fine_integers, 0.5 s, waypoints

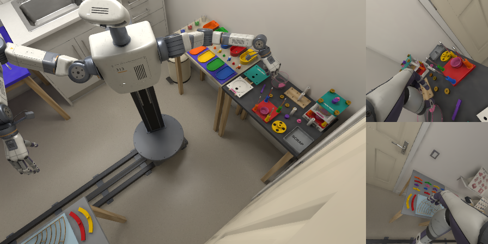R 390 -488 405, 0 0 -100, 100 0 0, 96, tips 15 -12 123, 21 106 124, 4 106 125, -13 107 122, -28 104 102. L 185 772 167, 8 22 -97, -96 -24 -13, 12, tips 15 -27 124, 15 -66 125, 7 -44 74, -10 -40 66, -22 -39 60. Base. Camera 891 60 1276, -46 9 -88, 30 95 -6
39018,-48762,40459,-22200,-22215,-9,9600,1493,-1203,12306,2112,10564,12424,394,10632,12532,-1255,10668,12163,-2815,10436,10223,18469,77221,16664,-23120,17774,1100,1246,1497,-2718,12407,1550,-6576,12548,653,-4352,7398,-998,-3996,6593,-2172,-3886,5962,0,0,0

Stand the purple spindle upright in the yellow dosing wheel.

39015,-48761,40471,-22203,-22217,-6,9600,1492,-1200,12307,2112,10562,12425,393,10631,12533,-1256,10666,12164,-2815,10434,10224,16174,78075,10992,-28158,14516,-3052,1286,1514,-2727,12408,1535,-6593,12473,569,-4352,7369,-1002,-3991,6584,-2149,-3881,5965,3,0,-2
